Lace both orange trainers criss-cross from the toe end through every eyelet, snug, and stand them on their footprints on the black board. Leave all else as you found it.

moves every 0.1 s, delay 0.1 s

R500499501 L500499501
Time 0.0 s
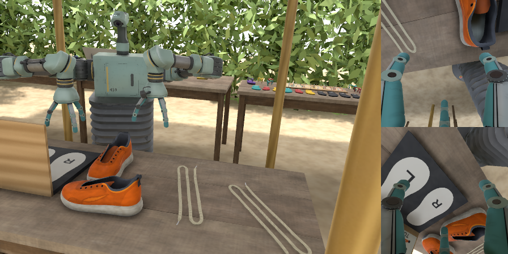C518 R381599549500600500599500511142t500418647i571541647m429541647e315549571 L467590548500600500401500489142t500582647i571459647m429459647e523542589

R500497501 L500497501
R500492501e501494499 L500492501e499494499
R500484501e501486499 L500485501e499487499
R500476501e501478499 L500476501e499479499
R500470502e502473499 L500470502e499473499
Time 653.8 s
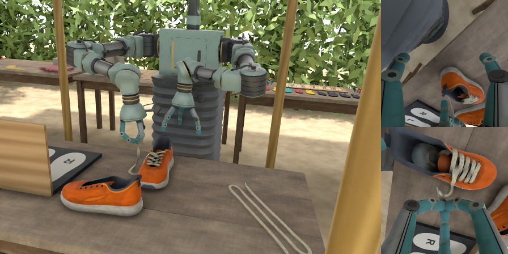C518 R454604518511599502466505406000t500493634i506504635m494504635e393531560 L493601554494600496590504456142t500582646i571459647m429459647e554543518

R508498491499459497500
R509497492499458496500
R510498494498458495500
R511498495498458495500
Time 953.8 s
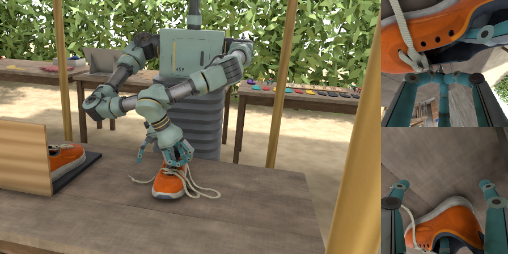C518 R475622525506600493598495517142t500418646i571541647m429541646e410582554 L499611493551586508496493600000t500506635i506495635m494496634e530534512

L509498495493496500500
L509499495502500509500
L509500495509503514500
L508501496510504515500
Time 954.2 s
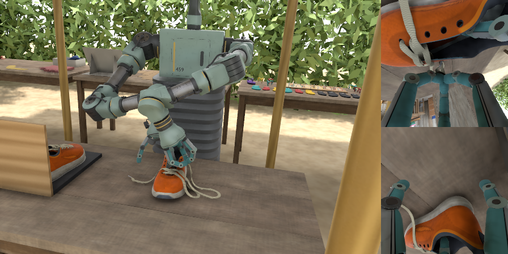C518 R475622525506600493598495517142t500418646i571541647m428541646e410582554 L501611491549587505493498600000t500506635i506495635m494496634e532533512

Rm500499500 L506501497510504513500e527514498
L505501497509503513500
L504501497510504512500
L505502497510504513500
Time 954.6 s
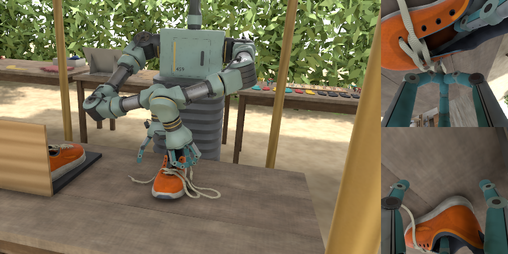C518 R476622525506600493598496517142t500418646i571541647m429541646e410582554 L503612490536592514499485599000t500506635i506495635m494496634e542536510

L504503497510504513500
L504503497511504514500
L504503497511504515500
L503503498512504515500
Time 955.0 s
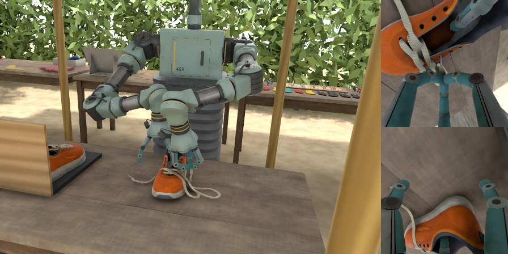C518 R476622525506600493598495517142t500418646i571541647m429541646e410582555 L503613489522594525507473596000t500506635i506495635m494496634e549540510

L503503498512504515500
L502504499511505515500
L502502499508503511500
Rm500499501 L502501500504502506500
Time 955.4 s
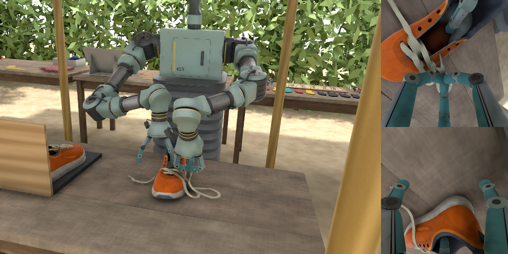C518 R476622525506600493598495517142t500418646i571541647m429541646e410582555 L503615488508592538517462591000t500506635i506495635m494496634e552545510

hold
hold
Rm500499500
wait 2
L500498501
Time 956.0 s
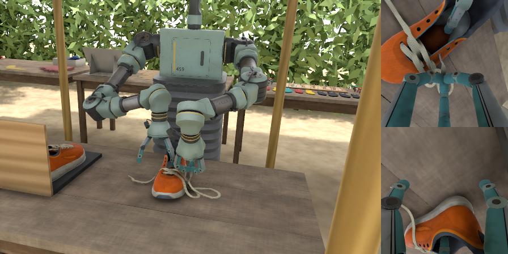C518 R476622525506600493598496517142t500418646i571541647m429541647e410582555 L504615488505592540519460590000t500506635i506495635m494496634e553547511

L499498501
hold
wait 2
Rm500499499 L499495503495499493500
L497492504490499487500
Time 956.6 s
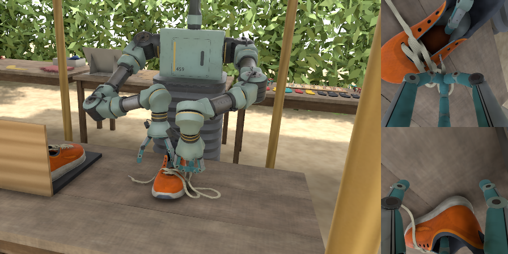C518 R476622525506600493598495517142t500418646i571541647m429541647e410582555 L503615488505592540519460590000t500506635i506495635m494496634e553547511

L495489505485498481500
L495489506483498478500
Rm500500501 L494489507483497477500
L495490506483498478500
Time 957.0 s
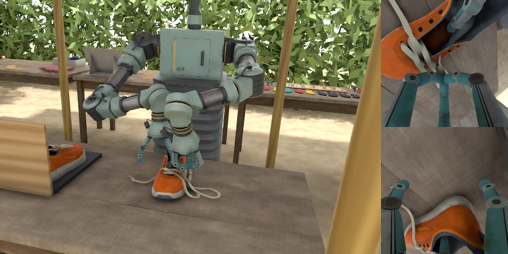C518 R476622525506600493598496517142t500418646i571541647m429541646e410582555 L503613489521594526511471595000t500506635i506495635m494496634e549541510

L496493505488498485500
L497497503
L499501503
Rm501499501 L499502502
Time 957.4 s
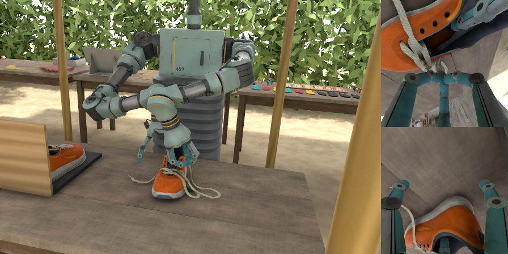C518 R475622525506600493598495517142t500418646i571541647m429542646e410582555 L501610490539591512504485599000t500506635i506495635m494496634e540536510

hold
Rm501499500 L500500502
Rm500499500 L500499502
hold
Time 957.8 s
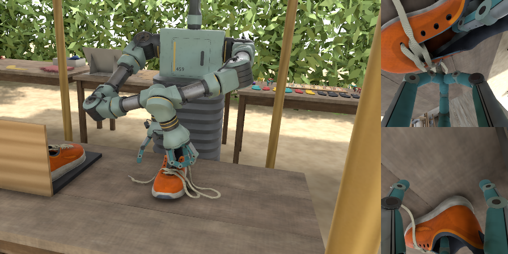C518 R476622525506600493598495517142t500418646i571541647m429541647e410582555 L501611490539591512504485599000t500506635i506495635m494496634e540536510

hold
L500498498501502499500
L499497496502503498500
L498497494504506497500
L497498494505509496500
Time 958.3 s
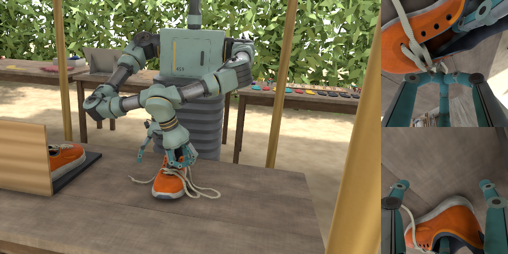C518 R476622525506600493598496517142t500418646i571541647m429541647e410582555 L501611490540591513506484599000t500506635i506495635m494496634e538536510

L496499494508513494500
L496499494510516492500
Rm501498500 L495500494513520490500
L495501495514522490500
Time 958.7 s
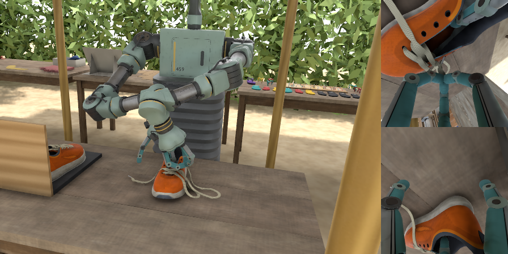C518 R476622525506600493598496517142t500418646i571541647m429541647e410582555 L499611487548587514517475595000t500506635i506495635m494496634e529539513

L496500498511517492500
hold
hold
L503498502499501500500
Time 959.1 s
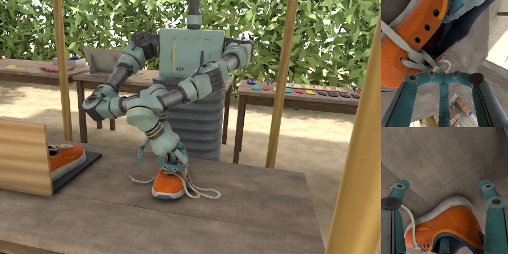C518 R475622525506600493598495517142t500418646i571541647m429541646e410582555 L498611485559579515532460586000t500506635i506495635m494496634e516544520

hold
Rm501499501
hold
Rm501499502
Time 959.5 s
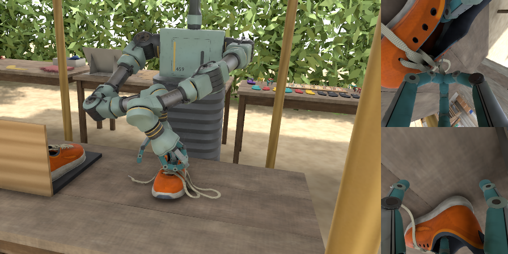C518 R476622525506600493598495517142t500418646i571541647m429541646e410582555 L498611485559579513533461586000t500506635i506495635m494496634e517543519

L502497503498497501500
L504495505494491504500
L506492508490486506500
Rm501499500 L507491510488484508500
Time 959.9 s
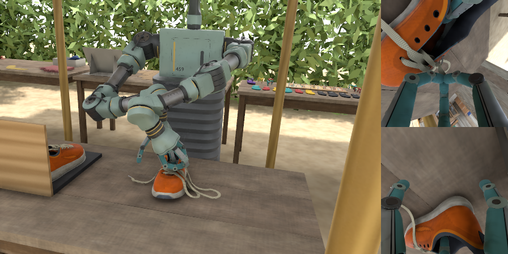C518 R475622525506600493598495517142t500418646i571541647m429541647e410582555 L498611486557581514529465589000t500506635i506495635m494496634e518542518

L507491511488483508500
L506492512488483508500
L505493513488482508500
Rm500499500 L504494514488482508500
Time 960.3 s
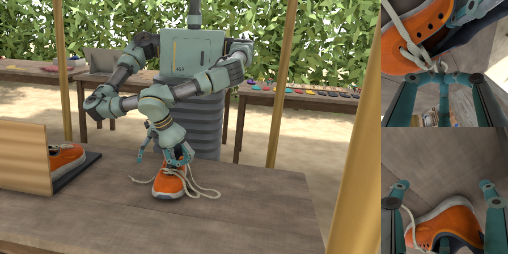C518 R476622525506600493598495517142t500418646i571541647m429541647e410582555 L500608489547588512513480597000t500506635i506495635m494496634e532536512

L503496512490485507500e524495494
hold
hold
Rm501499500
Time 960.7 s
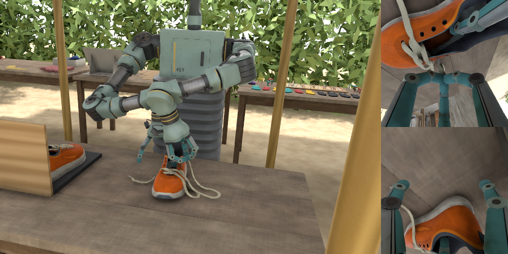C518 R476623525506600493598495517142t500418646i571541647m429541647e410582554 L500608493538592509499491600000t500506635i506495635m494496634e541532509

hold
hold
hold
L500499502
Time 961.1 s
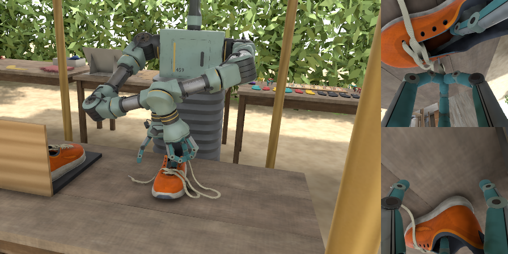C518 R476622525506600493598495517142t500418646i571541647m429541646e410582554 L500608492538592509499491600000t500506635i506495635m494496634e542532509

L499501502
L499502502500500501500
L499502502500500502500
L499502502501500503500
Rm501499501 L500502502502500505500
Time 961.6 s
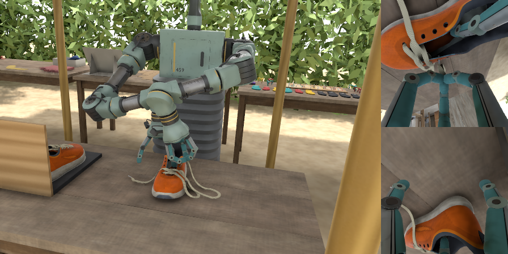C518 R476622525506600493598495517142t500418646i571541647m429541646e410582554 L500608493537592509499491600000t500506635i506495635m494496634e542533509

L500503502503500506500
L501503501503500508500
L501504501505500511500
Rm501500500 L503504500507499515500
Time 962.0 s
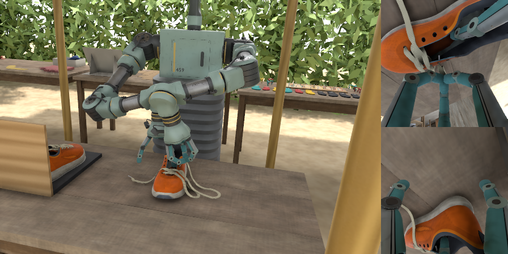C518 R476622525506600493598495517142t500418646i571541647m429541647e410582554 L499610493531594512500487599000t500506635i506495635m494496634e545535509

L504505500509500518500
L505504499508500518500
L504503500506500513500
L502500500
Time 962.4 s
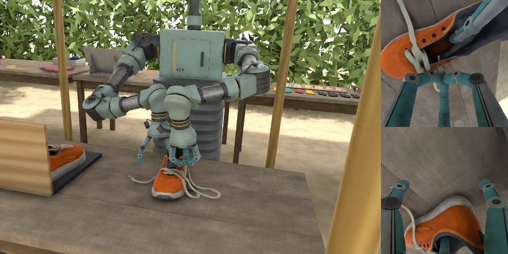C518 R476622525506600493598495517142t500418646i571541647m429541646e410582554 L500612493512597522503478597000t500506635i506495635m494496634e554540509

hold
hold
hold
Rm500499501 L499500502
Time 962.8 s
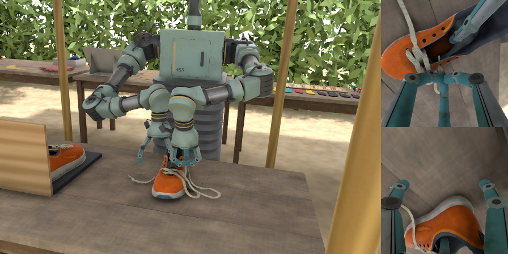C518 R476622525506600493598495517142t500418646i571541647m429541646e410582554 L500612493509597524504476597000t500506635i506495635m494496634e557542509

L498502502
L497503502
L497503502
L496503503
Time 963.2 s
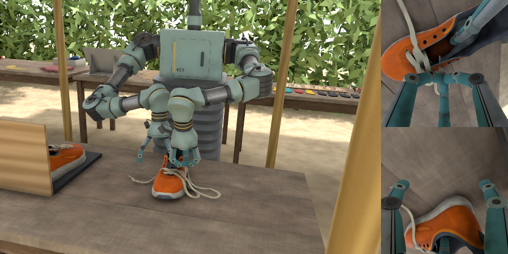C518 R476622525506600493598496517142t500418646i571541647m429541647e410582554 L499613493509597524504476597000t500506635i506495635m494496634e557542509

L497502503
L498501503
R501498501
R501493501
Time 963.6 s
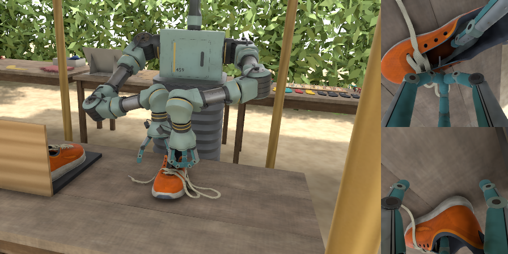C518 R476622525506600493598495517142t500418646i571541647m429541647e410582554 L498614494509597524504476597000t500506635i506495635m494496634e555543510

R500488501e501493495 L500499501
R500484501m501500500
R500483501 L500500501
R501482502
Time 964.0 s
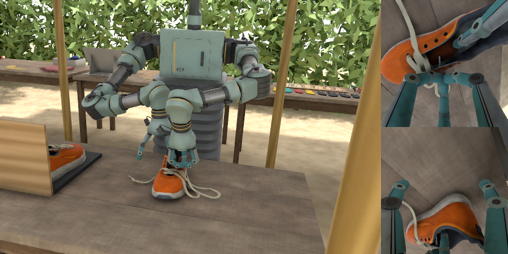C518 R476619525506600493598496517142t500418646i571541647m429541647e409580553 L498614494509597524504476597000t500506635i506495635m494496634e555543510

R500482502m501500500 L499500502
R501482504 L499500501
R501481504m501500500 L499500502
R501478506
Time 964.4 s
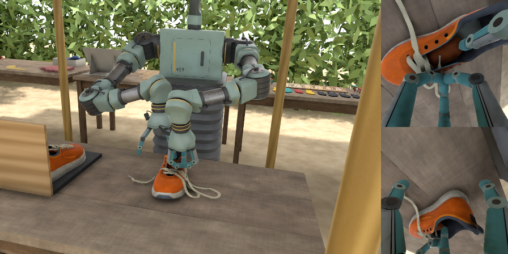C518 R476613525505600494598496517142t500418646i571541647m429541647e408574549 L497615494509597524504476597000t500506635i506495635m494496634e555543510

R501475508m499500500
R504470519500497500500e499475486
R507468528500495500500e502473484
R506475526500494500500
